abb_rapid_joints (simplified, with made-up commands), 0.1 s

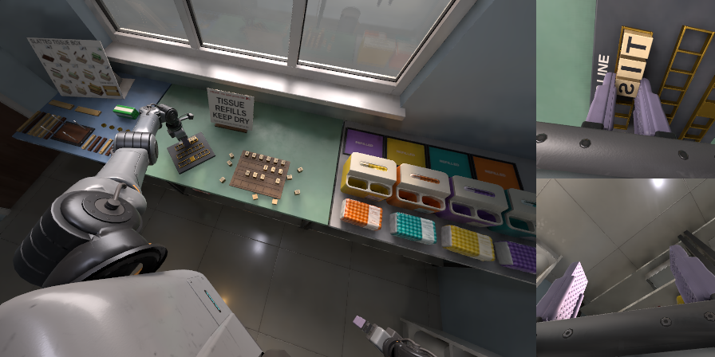R joints 8 71 -40 118 -71 -31 121, 280 -369 887, 0 0 -100, 0 100 0, 94. L joints 22 51 37 16 -43 -60 150, 298 778 834, 0 1 -100, -22 -98 0, 24. Torso joints 543. Base. Head 45 66. Camera 202 42 1653, 29 29 -91, 71 -71 0
T_ROB_R: MoveAbsJ [8.3,70.8,-40.3,117.9,-70.6,-31.3,120.7], v10, fine, tool0;
T_ROB_R: g_MoveTo 94.0;
T_ROB_L: MoveAbsJ [22.2,50.7,36.9,16.4,-43.5,-60.2,149.5], v10, fine, tool0;
T_ROB_L: g_MoveTo 23.7;
Set_torso [542.7];
Set_base [0.0,0.0,0.0];
Set_head [45.0,66.0];

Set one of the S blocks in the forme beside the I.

T_ROB_L: MoveAbsJ [22.2,50.6,37.0,16.3,-43.5,-60.2,149.5], v20, fine, tool0;
T_ROB_L: g_MoveTo 37.2;
Set_base [0.0,-0.1,0.0];
Set_head [44.9,66.0];
